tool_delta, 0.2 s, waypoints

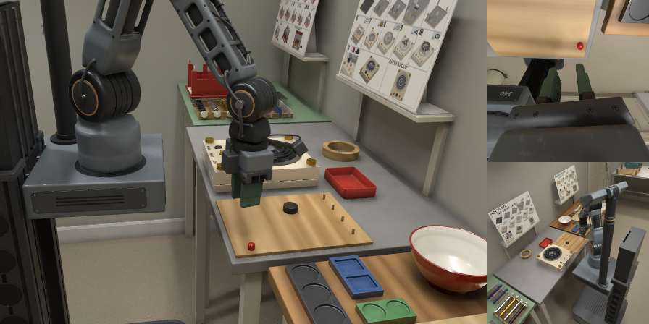R 22 389 742, -1 100 -1, 44 0 -90, 28. Base. Camera 501, 2 40 92, 100 -5 0

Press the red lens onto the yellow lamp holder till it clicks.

R492525530500502506500 B500500500
